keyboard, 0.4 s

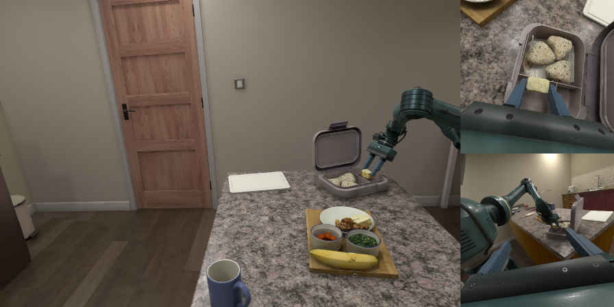R 900 342 1475, -59 7 -81, -81 -1 59, 110. L 555 519 1184, -54 83 -15, -28 -1 96, 43. Base. Camera 597, -2 32 95, 100 7 0

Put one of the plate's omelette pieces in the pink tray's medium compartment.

L> a3 f26 x1
